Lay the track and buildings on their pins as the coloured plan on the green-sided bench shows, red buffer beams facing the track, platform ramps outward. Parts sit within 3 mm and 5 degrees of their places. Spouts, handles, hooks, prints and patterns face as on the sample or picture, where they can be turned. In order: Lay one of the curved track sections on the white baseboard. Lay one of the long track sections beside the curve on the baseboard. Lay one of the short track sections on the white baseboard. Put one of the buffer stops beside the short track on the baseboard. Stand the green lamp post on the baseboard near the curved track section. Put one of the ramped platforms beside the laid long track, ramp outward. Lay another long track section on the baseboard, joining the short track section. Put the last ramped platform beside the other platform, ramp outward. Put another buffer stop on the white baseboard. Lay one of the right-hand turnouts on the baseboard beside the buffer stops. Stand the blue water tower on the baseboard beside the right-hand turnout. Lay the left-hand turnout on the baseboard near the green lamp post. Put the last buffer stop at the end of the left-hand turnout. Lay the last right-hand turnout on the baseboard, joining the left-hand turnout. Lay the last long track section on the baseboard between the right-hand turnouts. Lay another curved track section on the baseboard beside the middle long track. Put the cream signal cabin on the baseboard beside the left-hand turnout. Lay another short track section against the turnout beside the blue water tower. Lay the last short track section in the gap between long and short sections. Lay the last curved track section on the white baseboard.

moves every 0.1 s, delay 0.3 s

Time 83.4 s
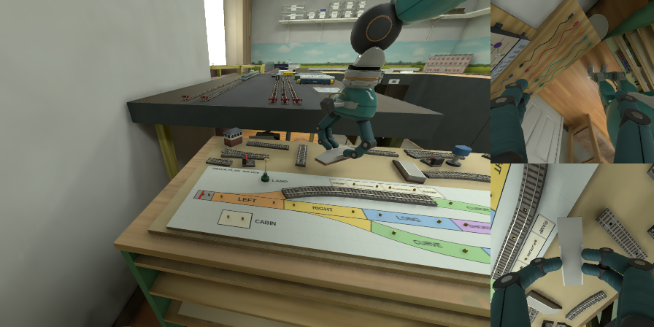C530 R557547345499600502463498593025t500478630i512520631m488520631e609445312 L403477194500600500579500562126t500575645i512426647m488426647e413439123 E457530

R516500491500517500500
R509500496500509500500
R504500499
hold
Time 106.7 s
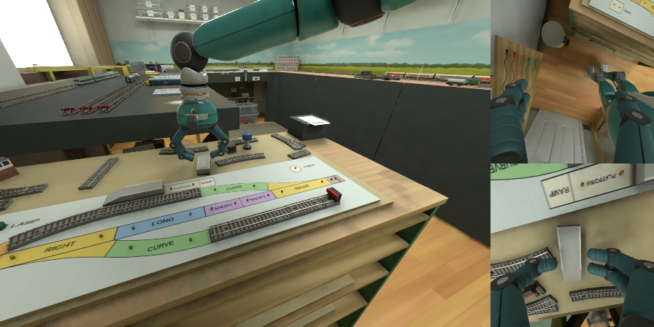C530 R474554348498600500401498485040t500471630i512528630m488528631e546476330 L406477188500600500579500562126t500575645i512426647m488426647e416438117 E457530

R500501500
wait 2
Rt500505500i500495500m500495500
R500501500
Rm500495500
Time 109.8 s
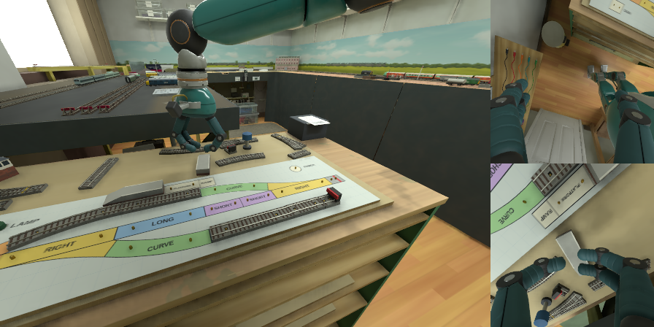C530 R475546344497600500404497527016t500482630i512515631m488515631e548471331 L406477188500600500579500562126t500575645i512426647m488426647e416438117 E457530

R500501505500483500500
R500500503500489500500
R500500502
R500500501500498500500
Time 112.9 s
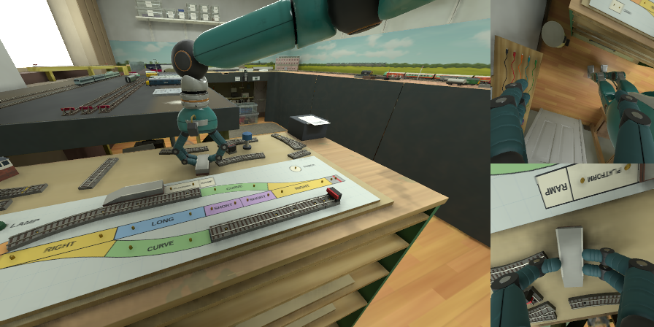C530 R474556348498600500401498486027t500477628i512521630m488521630e545478329 L406477188500600500579500562126t500575645i512426647m488426647e416438117 E457530

R500482500
R500488500
R500494500
hold
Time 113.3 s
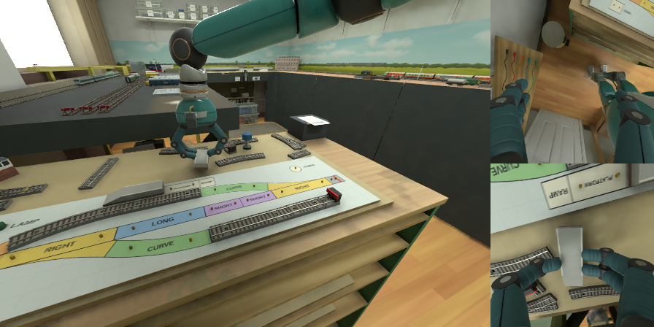C530 R474551348498600500401498486026t500477629i512520630m488520630e546474330 L406477188500600500579500562126t500575645i512426647m488426647e416438117 E457530

hold
R500497500500502500500
R500495499500504500500
R500495497500511500500
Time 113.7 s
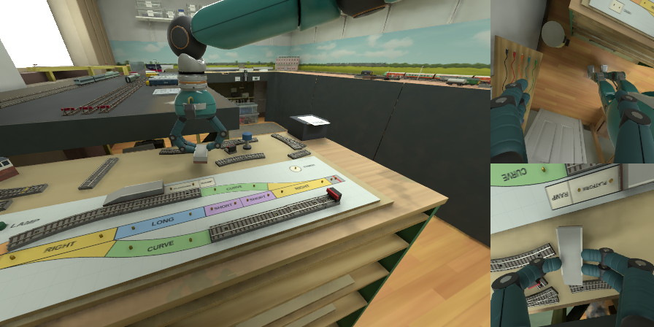C530 R474547348498600500401498486026t500477630i512520630m488520630e546473330 L406477188500600500579500562126t500575645i512426647m488426647e416438117 E457530

R501498494500519500500
R502499491500528500500
R503500490500535500500
R502500489500539500500e504496501
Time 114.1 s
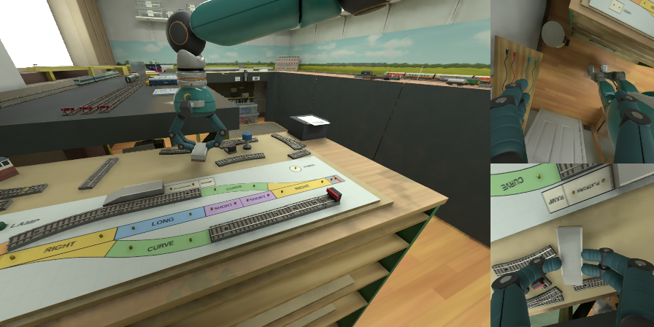C530 R474546347498600500400498497026t500477630i512520630m488520630e547472330 L406477188500600500579500562126t500575645i512426647m488426647e416438117 E457530

R502500488500540500500e503495501
R502500488501540500500
R502499488501540501500
R502500489500536501500
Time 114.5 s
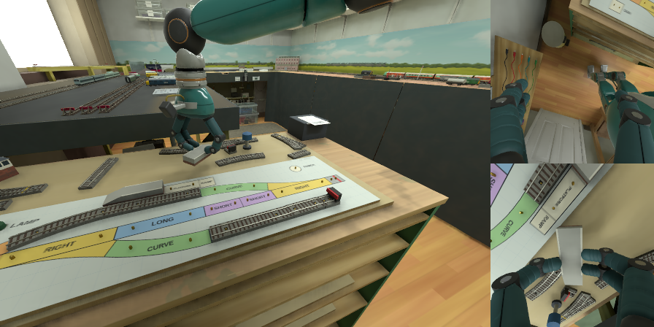C530 R475546342498600501412498548026t500477630i512520630m488520630e548472331 L406477188500600500579500562126t500575645i512426647m488426647e416438117 E457530

R502500491500531500500
R501500493500522500500
R500500496500514500500
R501500498500507500500
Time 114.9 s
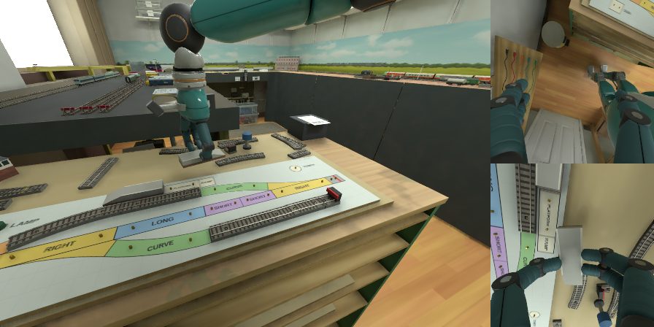C530 R476546338499600502450497587026t500477630i512520630m488520630e550471331 L406477188500600500579500562126t500575645i512426647m488426647e416438117 E457530

hold
Rt500511494i500493498
hold
R499500500
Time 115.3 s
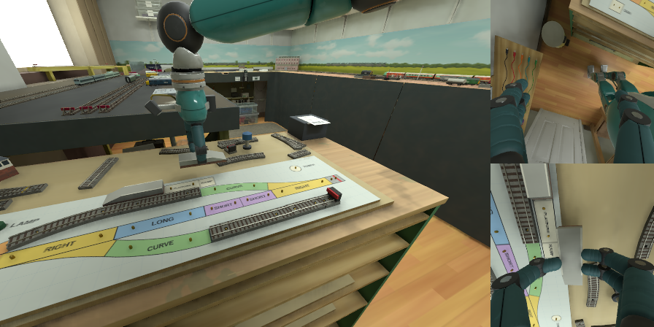C530 R476546336499600503467497594026t500477630i512520630m488520630e550471331 L406477188500600500579500562126t500575645i512426647m488426647e416438117 E457530

R498500496
R496500491
R493499483499500499500e490497499
R490499478
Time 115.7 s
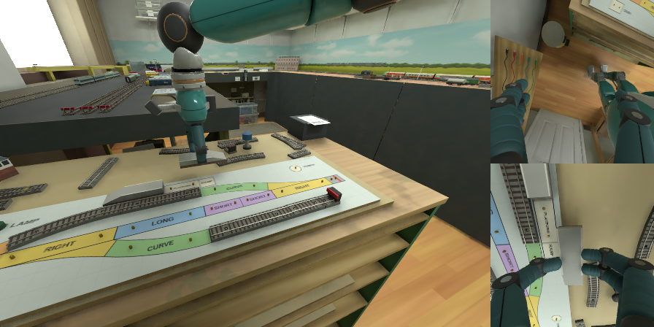C530 R476546336499600503467497594026t500477630i512520630m488520630e550471331 L406477188500600500579500562126t500575645i512426647m488426647e416438117 E457530

R490500477499500499500
R492501481499500498500
R495500489
R498500495
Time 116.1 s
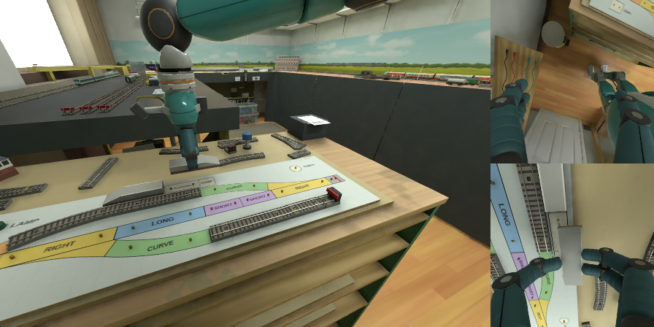C530 R473546328500600502467498594026t500477630i512520630m488520630e547471330 L406477188500600500579500562126t500575645i512426647m488426647e416438117 E457530

R500503499
R500505500
R500507500
R500508500
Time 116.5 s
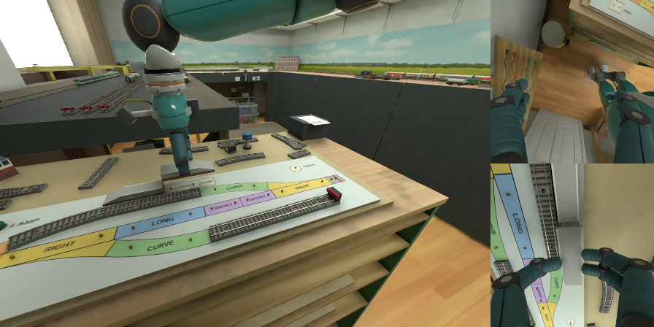C530 R471546324502600501467499594026t500477630i512520630m488520630e543472330 L406477188500600500579500562126t500575645i512426647m488426647e416438117 E457530

R499509500
R498509499
R499509499
R500508500
